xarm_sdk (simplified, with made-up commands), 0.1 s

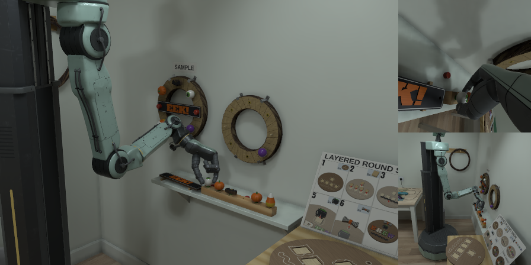R 440 283 57, 18 -56 -81, 95 31 0, 16, tips 19 31 149, 20 80 150, 8 52 89, -14 48 80. Camera 500 -1134 566, -7 97 -22, 100 7 1
arm.set_servo_cartesian([439.5, 282.8, 56.9, 179.9, 36.1, 107.8])
arm.set_gripper_position(117)
arm.move_thumb(19.3, 31.3, 148.6)
arm.move_index(20.4, 80.1, 150.0)
arm.move_middle(8.0, 52.4, 89.1)
arm.move_ring(-13.7, 48.3, 79.5)

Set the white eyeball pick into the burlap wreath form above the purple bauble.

arm.set_servo_cartesian([439.5, 282.8, 61.8, 179.9, 36.1, 107.8])
arm.set_gripper_position(0)
arm.move_thumb(20.3, 40.3, 146.6)
arm.move_index(21.4, 72.1, 148.0)
arm.move_middle(8.0, 52.3, 85.1)
arm.move_ring(-13.7, 48.3, 75.5)
